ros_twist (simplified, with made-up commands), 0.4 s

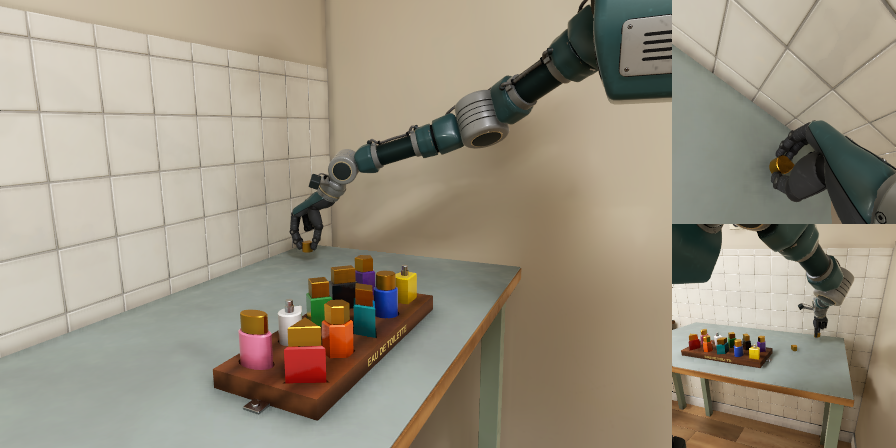R 740 -252 44, 1 0 -100, 100 -3 1, 20, tips 15 29 124, 23 64 125, 6 65 125, -10 41 58, -21 41 52. Base. Camera 84 750 316, 49 -85 -18, -87 -49 -3

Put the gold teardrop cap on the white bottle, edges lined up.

twist: {linear: {x: -0.082, y: 0.143, z: 0.132}, angular: {x: 0.00, y: 0.00, z: -0.11}}
gripper: {position: 0.005}
thumb: {thumb_x: 0.000, thumb_y: 0.000, thumb_z: 0.000}
index: {index_x: 0.000, index_y: 0.000, index_z: 0.000}
middle: {middle_x: 0.000, middle_y: 0.000, middle_z: 0.000}
ring: {ring_x: -0.001, ring_y: 0.003, ring_z: -0.003}
little: {little_x: -0.001, little_y: 0.002, little_z: -0.002}
cmd_vel: {linear: {x: 0.000, y: 0.000}, angular: {z: 0.000}}
